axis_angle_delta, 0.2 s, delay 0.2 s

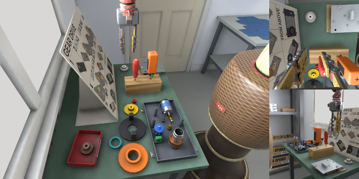R 574 -318 218, 0 1 -100, -100 4 0, 38. Base. Camera 685 394 617, -15 -71 -69, -98 19 2

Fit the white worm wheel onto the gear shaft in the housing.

position: 0.2 -8.1 -8.5; rotation: -0.98 -0.14 0.12 0.6
